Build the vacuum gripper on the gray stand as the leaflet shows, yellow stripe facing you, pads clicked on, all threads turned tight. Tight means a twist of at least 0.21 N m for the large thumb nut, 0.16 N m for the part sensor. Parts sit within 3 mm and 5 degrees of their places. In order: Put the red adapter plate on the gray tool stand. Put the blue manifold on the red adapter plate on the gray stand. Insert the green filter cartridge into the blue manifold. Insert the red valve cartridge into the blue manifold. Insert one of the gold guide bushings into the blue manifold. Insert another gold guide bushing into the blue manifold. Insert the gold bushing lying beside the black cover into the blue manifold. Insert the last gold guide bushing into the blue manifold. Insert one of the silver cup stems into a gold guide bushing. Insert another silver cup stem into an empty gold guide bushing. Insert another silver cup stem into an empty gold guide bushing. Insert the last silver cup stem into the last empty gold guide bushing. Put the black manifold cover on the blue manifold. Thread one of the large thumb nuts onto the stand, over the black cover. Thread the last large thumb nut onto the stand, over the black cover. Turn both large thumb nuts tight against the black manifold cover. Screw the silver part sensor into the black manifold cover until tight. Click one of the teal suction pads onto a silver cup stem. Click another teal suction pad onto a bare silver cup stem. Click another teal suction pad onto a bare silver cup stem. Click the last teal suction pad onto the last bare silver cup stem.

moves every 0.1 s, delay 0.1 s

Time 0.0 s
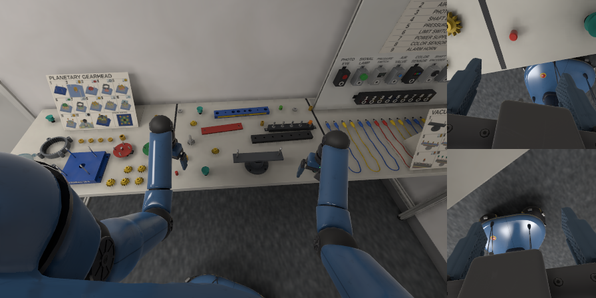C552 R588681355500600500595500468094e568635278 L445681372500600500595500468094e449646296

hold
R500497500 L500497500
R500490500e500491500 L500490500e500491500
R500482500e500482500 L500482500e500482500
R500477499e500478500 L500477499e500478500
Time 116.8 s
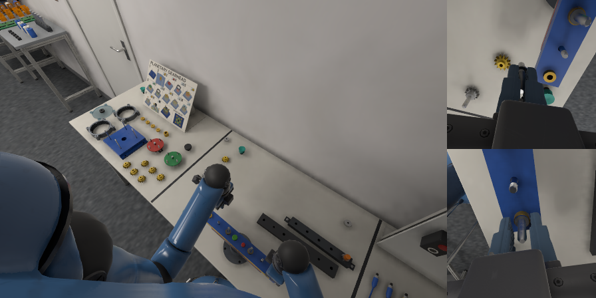C552 R541696275500600500565500576023e560649198 L496686329505600506441508420009e453654262

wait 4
R500490499 L492498496500501500500
R501479500501500500500 L483498492501502500500
R507473505504500500500 L474503488500504501500
R515471509506500501527 L469509486498504503500
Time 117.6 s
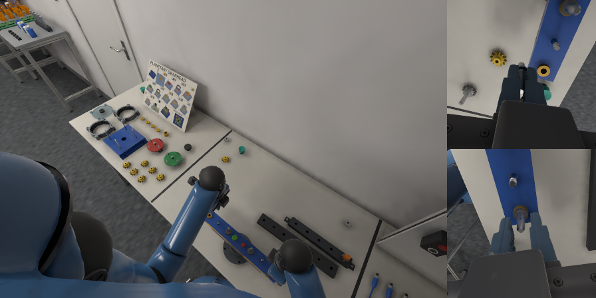C552 R542689275500600503565498576023e559649198 L489686326504600506438508422009e449654256

R527475516506500500500 L478511490496503504500
R538482522506500498500 L492509495495502504500
R545490525505500498500 L499505499496501502500
R547497526503500497500
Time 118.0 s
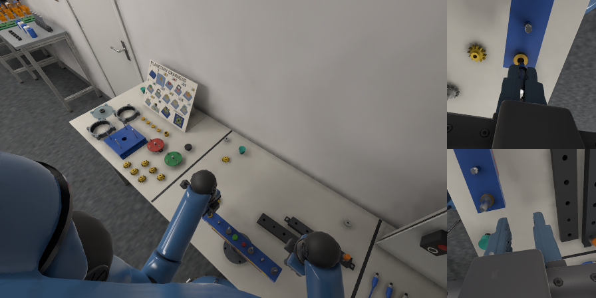C552 R558680284500599512565491576044e551651203 L484690323500600500435500424009e449654255

R547501525
R546504524500500497500
R546507523499500497500
R546509523497500498500
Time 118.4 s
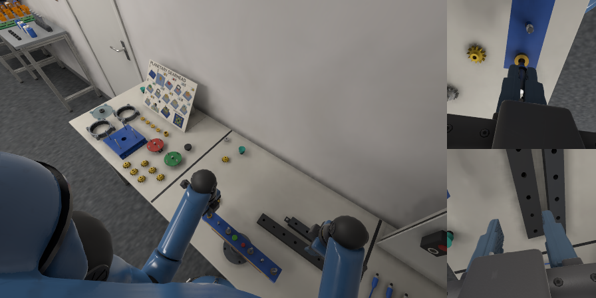C552 R578682295503599512564489576050e551653218 L484690323500600500435500424009e449654255

R545511523496500499500
R544513523495500500500
R544514522494500502500
R543515522493500503500
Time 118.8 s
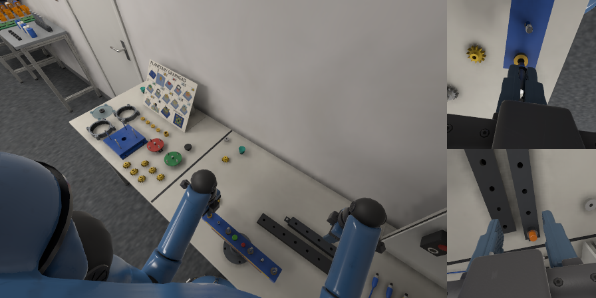C552 R598687304501600504564496577050e559653236 L484690323500600500435500424009e448654255

R543516522 L500500500
R543518522
R542520522
R541521522500500499500
